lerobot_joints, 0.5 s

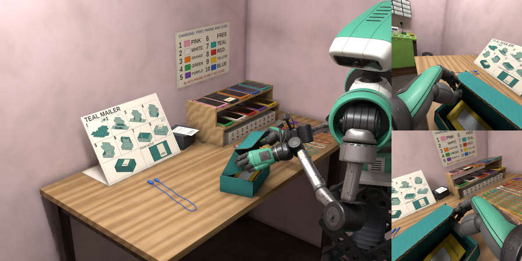R joints 31 37 -68 130 -31 -100 141, 445 -92 136, 76 29 -58, 45 -88 14, 7, tips 14 36 124, 25 59 126, 6 57 125, -10 43 56, -22 42 51. L joints 3 23 -42 131 -43 -79 117, 450 96 135, 73 -33 -60, -51 -84 -16, 3, tips 16 -40 123, 23 -63 126, 6 -53 124, -10 -41 57, -22 -41 52. Torso joints 279. Base. Camera -33 1623 921, 37 -85 -38, -92 -39 -2
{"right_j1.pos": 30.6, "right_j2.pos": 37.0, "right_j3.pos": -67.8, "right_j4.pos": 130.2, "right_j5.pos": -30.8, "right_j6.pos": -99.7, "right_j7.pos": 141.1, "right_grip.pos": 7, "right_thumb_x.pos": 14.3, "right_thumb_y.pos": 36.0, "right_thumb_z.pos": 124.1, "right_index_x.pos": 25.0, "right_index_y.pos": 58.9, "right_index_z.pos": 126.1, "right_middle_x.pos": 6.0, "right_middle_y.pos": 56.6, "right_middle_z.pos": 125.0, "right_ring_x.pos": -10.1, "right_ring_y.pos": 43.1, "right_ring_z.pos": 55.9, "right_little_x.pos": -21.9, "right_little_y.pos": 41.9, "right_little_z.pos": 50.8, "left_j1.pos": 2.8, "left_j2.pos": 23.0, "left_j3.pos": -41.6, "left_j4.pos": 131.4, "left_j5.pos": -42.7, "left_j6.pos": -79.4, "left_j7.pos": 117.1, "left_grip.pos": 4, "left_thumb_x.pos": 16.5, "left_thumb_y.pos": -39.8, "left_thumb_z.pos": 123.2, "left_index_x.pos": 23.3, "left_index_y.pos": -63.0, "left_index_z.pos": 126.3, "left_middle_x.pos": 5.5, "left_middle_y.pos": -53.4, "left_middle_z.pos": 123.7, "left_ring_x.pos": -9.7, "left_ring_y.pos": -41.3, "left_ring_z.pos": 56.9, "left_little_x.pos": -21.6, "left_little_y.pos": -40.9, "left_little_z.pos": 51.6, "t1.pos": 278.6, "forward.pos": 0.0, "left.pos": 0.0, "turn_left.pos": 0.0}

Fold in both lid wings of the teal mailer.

{"right_j1.pos": 25.8, "right_j2.pos": 38.0, "right_j3.pos": -76.8, "right_j4.pos": 122.1, "right_j5.pos": -50.7, "right_j6.pos": -94.2, "right_j7.pos": 154.9, "right_grip.pos": 0, "right_thumb_x.pos": 13.0, "right_thumb_y.pos": 45.2, "right_thumb_z.pos": 121.3, "right_index_x.pos": 20.1, "right_index_y.pos": 38.3, "right_index_z.pos": 117.7, "right_middle_x.pos": 6.1, "right_middle_y.pos": 56.0, "right_middle_z.pos": 124.8, "right_ring_x.pos": -10.2, "right_ring_y.pos": 43.3, "right_ring_z.pos": 55.8, "right_little_x.pos": -21.3, "right_little_y.pos": 41.4, "right_little_z.pos": 51.2, "left_j1.pos": -3.9, "left_j2.pos": 29.1, "left_j3.pos": -47.1, "left_j4.pos": 123.9, "left_j5.pos": -64.1, "left_j6.pos": -68.3, "left_j7.pos": 141.2, "left_grip.pos": 0, "left_thumb_x.pos": 14.4, "left_thumb_y.pos": -43.7, "left_thumb_z.pos": 121.4, "left_index_x.pos": 22.3, "left_index_y.pos": -51.6, "left_index_z.pos": 123.0, "left_middle_x.pos": 6.1, "left_middle_y.pos": -53.8, "left_middle_z.pos": 123.2, "left_ring_x.pos": -10.3, "left_ring_y.pos": -42.8, "left_ring_z.pos": 55.5, "left_little_x.pos": -21.3, "left_little_y.pos": -40.9, "left_little_z.pos": 51.8, "t1.pos": 278.2, "forward.pos": 0.0, "left.pos": 0.2, "turn_left.pos": 0.0}
